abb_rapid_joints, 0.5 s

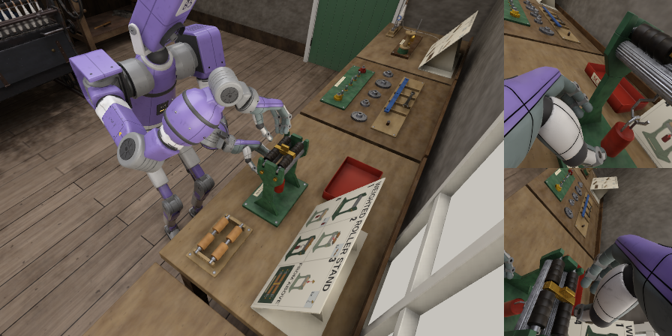R joints 111 13 -46 85 -102 82 145, 568 74 317, 39 11 -92, -4 99 10, 24, tips 15 27 124, 21 66 125, 4 66 125, -12 67 122. L joints 42 0 -39 120 -57 -101 122, 513 110 108, 85 -2 -53, -3 -100 0, 51, tips 15 -14 124, 21 -80 125, 4 -80 125, -12 -81 122. Torso joints 379. Base. Camera 955 -413 835, -47 49 -73, 70 72 3
T_ROB_R: MoveAbsJ [111.1,12.8,-46.5,85.2,-102.3,81.8,145.1], vmax, fine, tool0;
T_ROB_R: g_MoveTo 23.8;
T_ROB_R: Set_thumb [14.8,27.5,124.2];
T_ROB_R: Set_index [21.0,66.4,125.4];
T_ROB_R: Set_middle [4.1,66.1,124.9];
T_ROB_R: Set_ring [-12.4,66.8,121.7];
T_ROB_L: MoveAbsJ [41.7,0.2,-38.7,120.4,-57.2,-101.3,121.5], vmax, fine, tool0;
T_ROB_L: g_MoveTo 51.5;
T_ROB_L: Set_thumb [14.6,-13.7,124.1];
T_ROB_L: Set_index [21.0,-80.3,125.4];
T_ROB_L: Set_middle [4.1,-80.1,125.3];
T_ROB_L: Set_ring [-12.4,-80.9,121.6];
Set_torso [379.3];
Set_base [0.0,0.0,0.0];

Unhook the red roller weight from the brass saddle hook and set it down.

T_ROB_R: MoveAbsJ [111.0,12.9,-46.4,85.3,-102.3,81.8,145.0], vmax, fine, tool0;
T_ROB_R: g_MoveTo 23.7;
T_ROB_R: Set_thumb [14.6,27.2,124.3];
T_ROB_R: Set_index [20.9,65.9,124.9];
T_ROB_R: Set_middle [4.1,66.3,124.9];
T_ROB_R: Set_ring [-12.5,67.3,121.8];
T_ROB_L: MoveAbsJ [44.4,-0.4,-35.5,111.9,-54.3,-96.0,125.1], vmax, fine, tool0;
T_ROB_L: g_MoveTo 51.6;
T_ROB_L: Set_thumb [14.7,-13.4,124.2];
T_ROB_L: Set_index [21.0,-80.9,125.6];
T_ROB_L: Set_ring [-12.5,-81.2,121.6];
Set_base [0.0,0.1,0.0];
